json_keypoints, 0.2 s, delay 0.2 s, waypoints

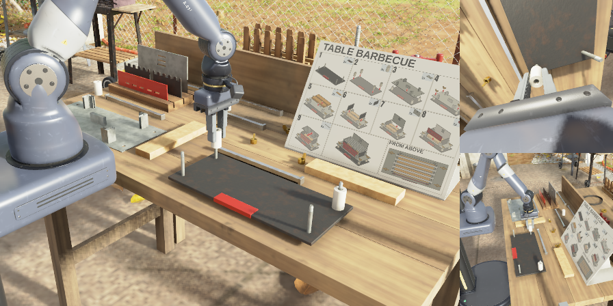R 411 -162 83, 0 0 -100, -100 1 0, 24. Base. Camera -414 -871 582, 70 56 -45, 63 -77 2
{"arm": {"points": [411.1, -162.4, 203.4, 433.5, -162.5, 83.4, 389.1, -161.9, 83.3]}, "base": [0.0, 0.0, 0.000]}

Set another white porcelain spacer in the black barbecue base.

{"arm": {"points": [410.6, -162.4, 171.1, 421.3, -162.8, 51.2, 401.2, -162.6, 51.1]}, "base": [0.3, 0.7, 0.000]}
